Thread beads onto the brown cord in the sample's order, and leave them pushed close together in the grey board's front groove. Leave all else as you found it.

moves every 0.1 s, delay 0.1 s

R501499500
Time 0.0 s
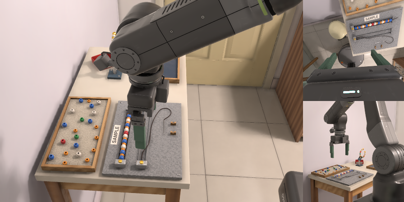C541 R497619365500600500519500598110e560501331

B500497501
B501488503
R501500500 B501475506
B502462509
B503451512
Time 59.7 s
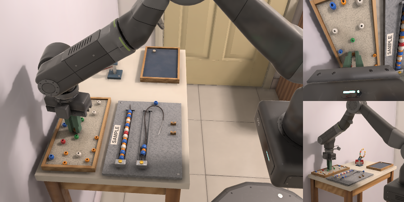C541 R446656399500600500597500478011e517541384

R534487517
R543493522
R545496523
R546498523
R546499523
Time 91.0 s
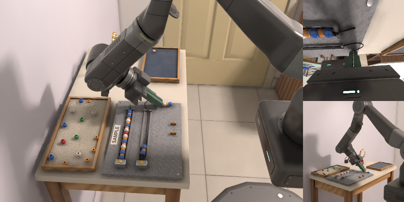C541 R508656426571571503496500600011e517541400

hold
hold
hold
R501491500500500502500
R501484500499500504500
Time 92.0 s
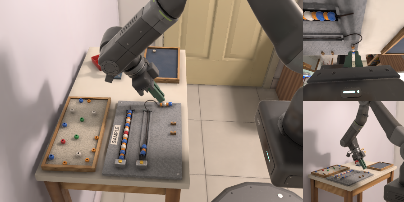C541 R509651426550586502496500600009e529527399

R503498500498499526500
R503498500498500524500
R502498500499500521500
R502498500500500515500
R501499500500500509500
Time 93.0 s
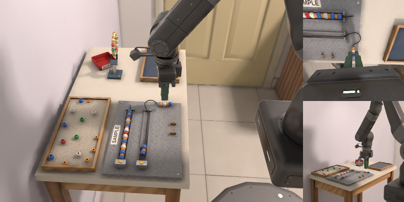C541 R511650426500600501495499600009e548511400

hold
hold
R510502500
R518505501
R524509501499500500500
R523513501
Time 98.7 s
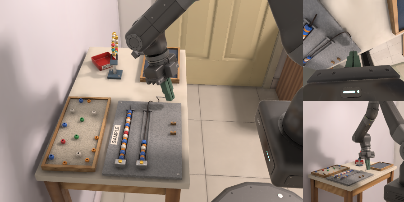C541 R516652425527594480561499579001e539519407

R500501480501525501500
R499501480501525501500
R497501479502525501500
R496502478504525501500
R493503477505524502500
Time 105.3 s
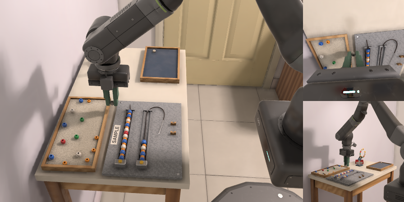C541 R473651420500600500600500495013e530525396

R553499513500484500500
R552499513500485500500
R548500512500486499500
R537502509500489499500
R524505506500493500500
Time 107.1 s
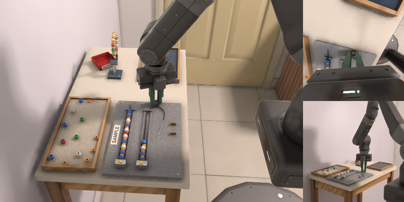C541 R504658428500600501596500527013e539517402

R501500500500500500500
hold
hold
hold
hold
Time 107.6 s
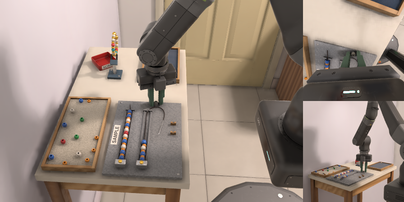C541 R504658428500600500596500527020e539518403

hold
R501488499
R498477498500499500500
R485477489500493500500
R470484479500486500500
R459492471500482500500
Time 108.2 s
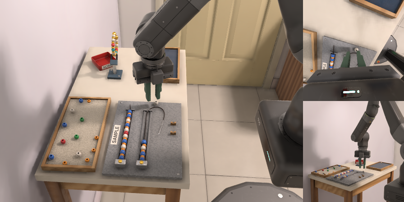C541 R500651425500600500594500534020e543514400

R456497469500480500500
R455499469500479500500
R454499469500479500500
R454499468500479500500
R455500468500479500500
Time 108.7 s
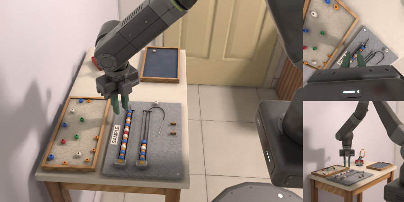C541 R475650409501600500575499566020e534520391

R455500469499479501500
R455499469499479501500
R455499470500479501500
R456500470500480501500
R463503476500484500500
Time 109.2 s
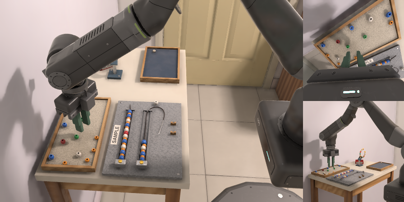C541 R451650393500600500544500590020e523532381

R472506485500489500500
R482510493500494501500
R490512499
R496507502
R500502502
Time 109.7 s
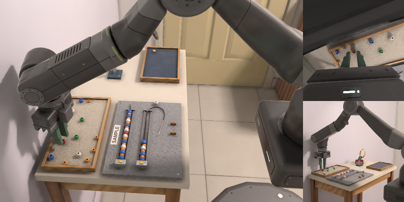C541 R439654387500600501531500595020e515543377

hold
hold
R501503500
R501507501
R501509501
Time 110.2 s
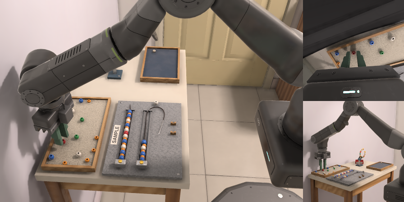C541 R439655387500600500531500595020e515544378

R501508501499500500500
R501505500
hold
hold
R501499500500500500490
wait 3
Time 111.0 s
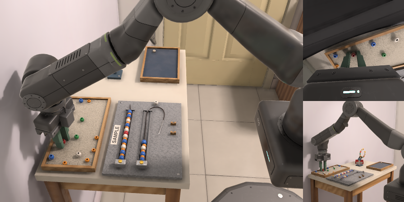C541 R439659388500600500531500595020e514546378

hold
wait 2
R501499501500500500497
R501499501500500500497
R500499500500500500497
R500499500500500500505
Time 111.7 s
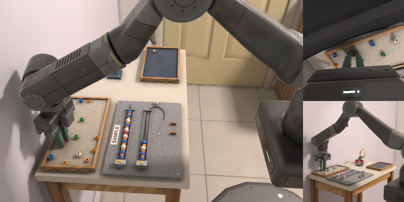C541 R439658388500600500531500595013e514546378

R501499500
hold
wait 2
R502488501
R506479504
R522480513
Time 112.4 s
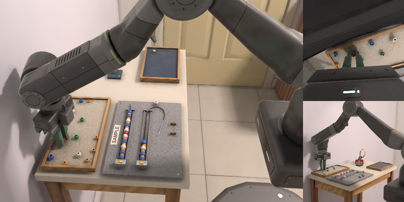C541 R439655388500600500531500595013e514545378

R538489523
R546494529
R548497530
R548499530
R548499530
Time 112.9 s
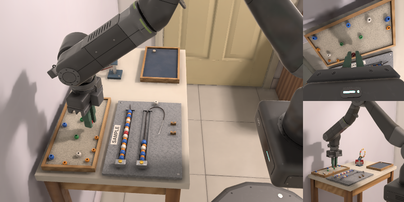C541 R460651401500600499531501595013e524530384

R548499530
R548499530
R548499530
R548499529
R547499529
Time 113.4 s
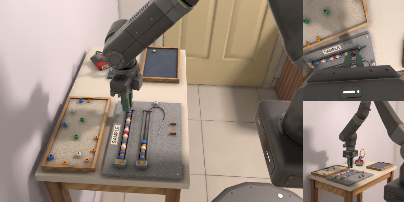C541 R485651417500600499531501595013e535519393

R545500528501500500500
R536502522
R525504515
R513508508
R506510503
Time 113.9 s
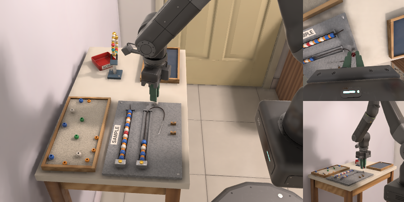C541 R504652428500600500531500595013e543514401

R502507500
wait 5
R500499499
hold
hold
hold
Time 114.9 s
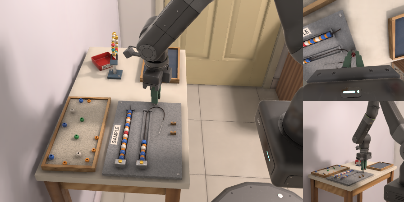C541 R504655428500600500531500595013e542516402

R501502500
R502503500500500500510
R502502499500500500507
hold
hold
hold
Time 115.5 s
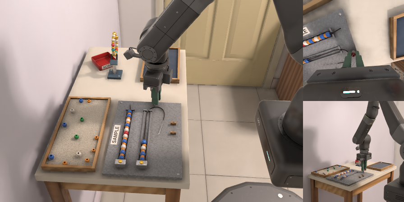C541 R504656428500600500531500595014e541516402

hold
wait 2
R501490500
R498481500
R487479497
R473483495500499500500
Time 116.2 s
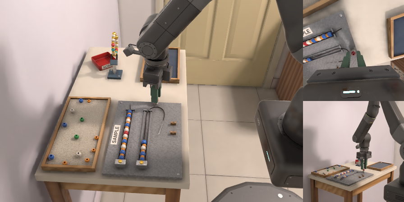C541 R504652428500600500531500595020e544514401

R460490493500498500500
R454497492500498500500
R452502491500498500500
R452502491500498500500
R452501491500498500500
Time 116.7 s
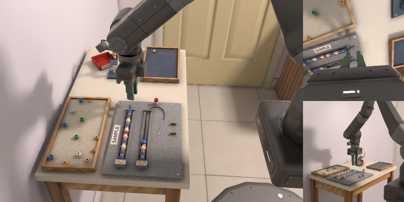C541 R483648425500600500528500596020e537519398

R452501491500498501500
R452501492500498501500
R452501492500498501500
R452501492500498500500
R455502492500498500500
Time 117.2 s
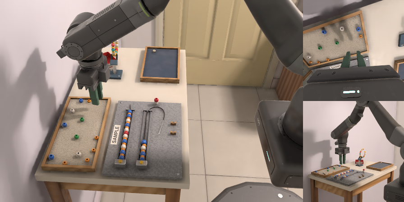C541 R457649421500600500525500597020e524531396

R465505494
R477508497
R487511500
R492511501
R497507501
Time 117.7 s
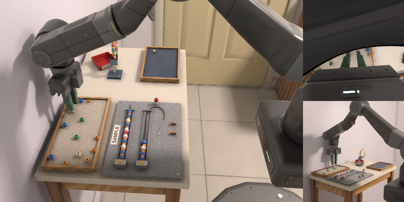C541 R440653419501600500523500597020e515544395

hold
R501499500
hold
R501500500
R501503500
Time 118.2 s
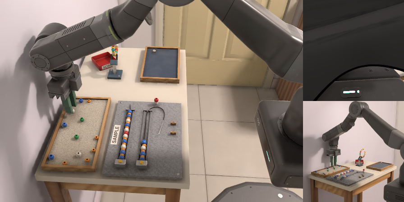C541 R439655419500600500523500597020e514546395

R501506500
R501508500
R501507500500499501500
R502504499
hold
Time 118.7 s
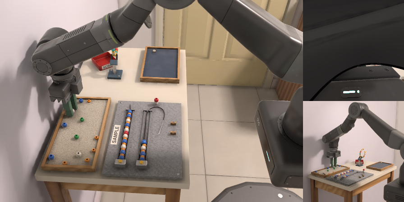C541 R439658419500600500522500597020e513548395

hold
R500499500500500500490
hold
R501500500
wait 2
R501499500500500500496
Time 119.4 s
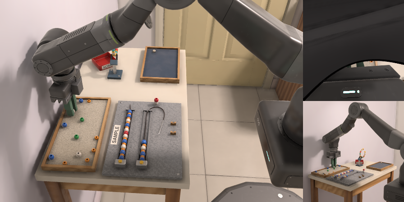C541 R439658419500600500522500597013e513548395

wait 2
R502489500
R507479501
R524479504
R542486506
R552492508
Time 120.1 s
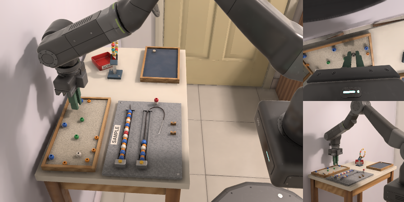C541 R446652420500600500522500597013e517541395

R555495508
R555497508
R555497508
R555497508
R555497508
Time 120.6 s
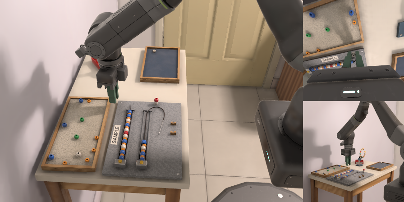C541 R475650424499600500522500597013e531524398

R555496508
R553497508
R544499507
R533502505
R519506502
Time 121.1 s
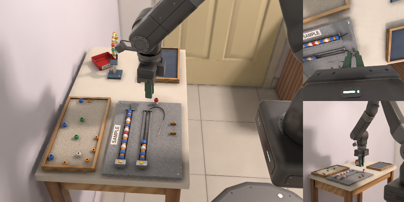C541 R501649428499600500522500597013e544514400

R509509500
R503506500
hold
R501499500
hold
hold
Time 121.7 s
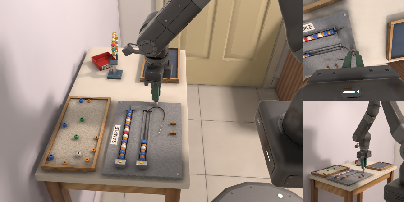C541 R504652428500600500522500597013e544514401

R501502499
R501503499499500500510
R501502499499500500505
hold
hold
hold
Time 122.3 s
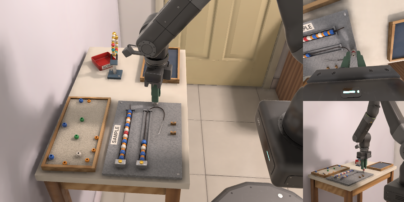C541 R504653428500600499522501597018e543514402

hold
R501490500
R499481498
R489479489501499500500
R477485479501498500500
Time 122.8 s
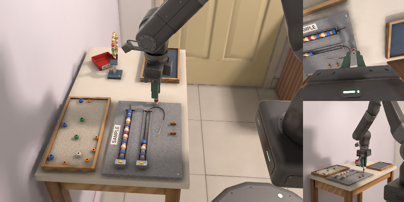C541 R504648428500600499522501597018e546512401

R468493471500496500500
R465501467500496500500
R463505465500496500500
R462505465500495500500
R463504466499495500500
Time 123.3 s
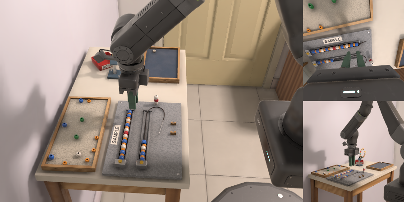C541 R485647412500600500515500599018e541515392

R463504466499496500500
R463504467500496501500
R465505468500495501500
R472507476
R480510485500498500500
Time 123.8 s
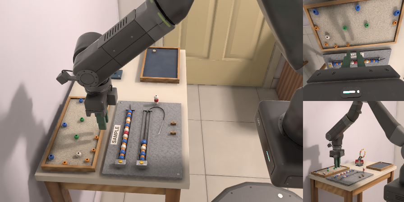C541 R465650394500600500507500600018e530524382

R487511494
R492511498
R497507500
hold
hold
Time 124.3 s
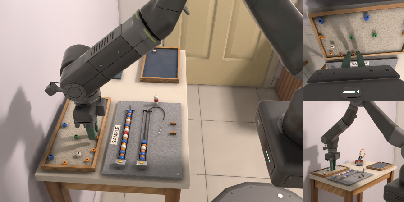C541 R460655392501600500506500600018e524530380

hold
hold
R501500501
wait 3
R501503500
R501506500
R501508500
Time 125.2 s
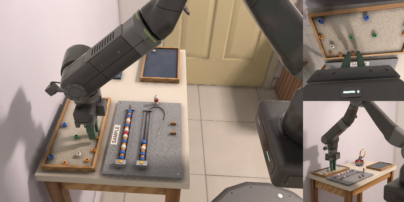C541 R460655392501600500506500600018e524531380

R501507500
R501504500
R501501500499500501500
hold
R501499501500500500491
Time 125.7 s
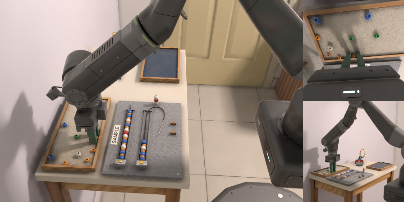C541 R460659392500600500506500600018e523532380

hold
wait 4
R501499500500500500497
hold
hold
R501490500
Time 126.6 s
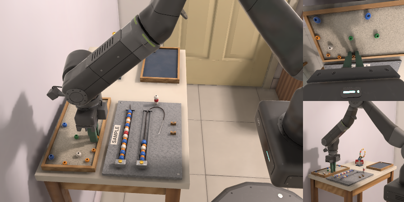C541 R460658392500600500506500600011e523532380

R504481503500502501500
R515479513500509501500
R527484524500517500500
R535489531500523500500
R538492533500525500500
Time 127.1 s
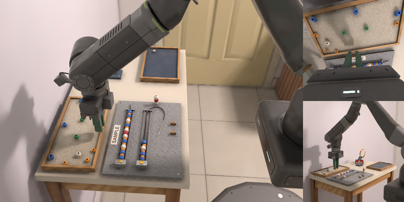C541 R466651397500600500519500598011e529525383

R539494534500525500500
R538494534500525500500
R538494533500526500500
R539494533500526499500
R539495532500525499500
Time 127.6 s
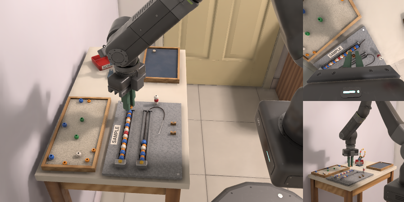C541 R486648415499600500561501579011e539516393

R536495530500523500500
R528498524500518500500
R520502517501512500500
R511506509501507500500
R505507503
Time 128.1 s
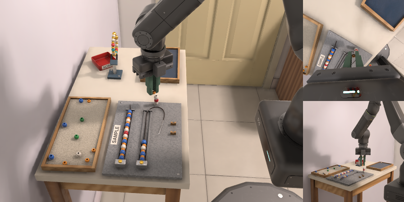C541 R502647429499600500586501551011e547512401

R501505500
R501502500
hold
hold
R501499499
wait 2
R500499498
